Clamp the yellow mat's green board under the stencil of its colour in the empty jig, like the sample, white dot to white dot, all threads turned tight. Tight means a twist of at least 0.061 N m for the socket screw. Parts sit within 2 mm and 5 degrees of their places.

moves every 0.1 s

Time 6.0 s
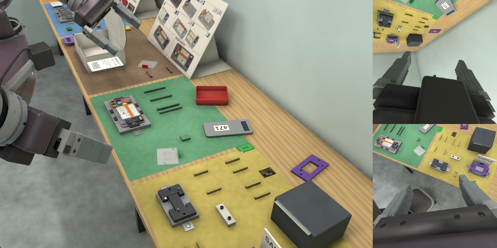C536 R460586357540573555585494447094e420478339 L463592467577559477550465579094e414489473

hold
B503497503
B510489512
B520480523
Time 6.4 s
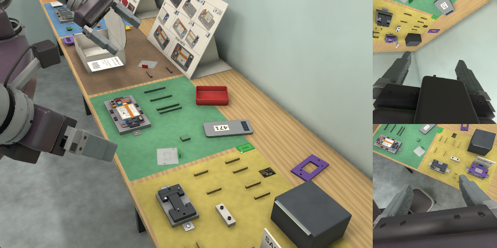C536 R463586357539573556586493449094e423478338 L463592467578559479548465580094e414489472

B530472532
L506500496 B537465539
B541460544
R502500499 B542460545
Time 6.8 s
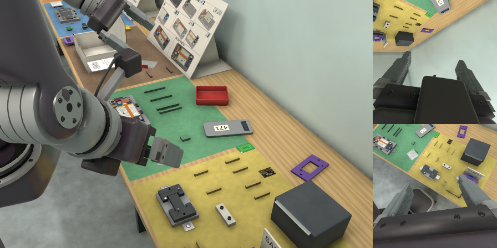C536 R488586353531573561592494460094e448478330 L475592462580560489538465585094e423489462

L499500501 B540462544
B536465540
B529472532
B520481522
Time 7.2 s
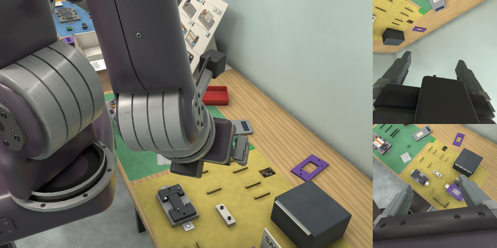C536 R509587353524573564595494471094e473478326 L484592461580560498528465589094e433489455

B510490511
hold
hold
hold
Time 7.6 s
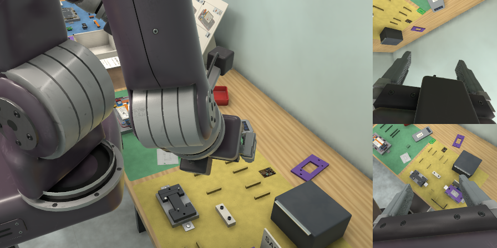C536 R509586354524573564596494472094e477478326 L483592461581559499527465590094e434489453

hold
hold
hold
hold
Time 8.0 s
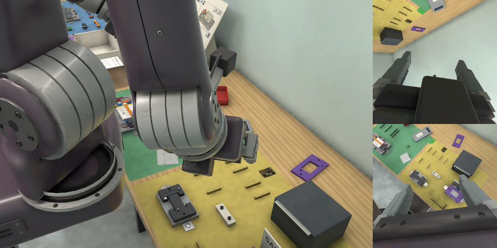C536 R510586354523573564596494472094e477478326 L484592461580559499527465590094e435489453

hold
L503503500502502504460
L508508500505505510460
L514514499508509516460
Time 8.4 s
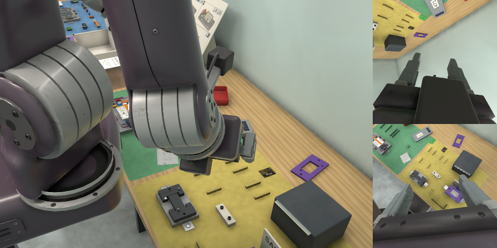C536 R510586354524573564596494472094e477478326 L486595461574568498536464586054e437488451

L519519499510512521481
L519521499512514524500
L517522498515515524500
L513523495518517523500
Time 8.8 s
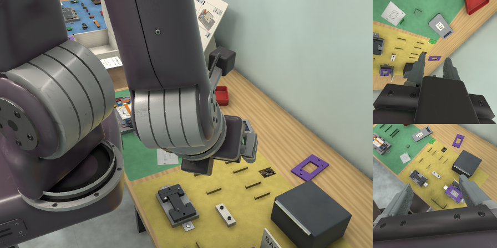C536 R510586354524573564596494472094e477478326 L494604461549587499563466570039e450487445

L510523491519518520500
L513524490518521515500
L519526491516525510500
L526529492513528506500
